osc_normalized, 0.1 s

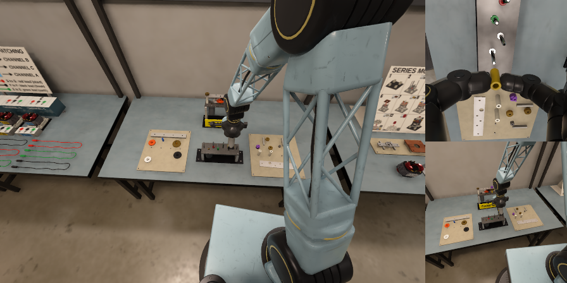R 540 217 1048, 7 1 -100, 99 12 7, 7, tips 0 -17 157, 30 101 174, 0 13 160, -30 100 175. Base. Camera 11 216 1791, 56 10 -82, 17 -98 0

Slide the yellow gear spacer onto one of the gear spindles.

[0.001, 0.001, -0.028, 0.000, 0.000, 0.000, 1.00, 0.000, 0.000, 0.000, 0.000, 0.000, 0.000, 0.000, 0.000, 0.000, 0.000, 0.000, 0.000, 0.000, 0.000, 0.000]
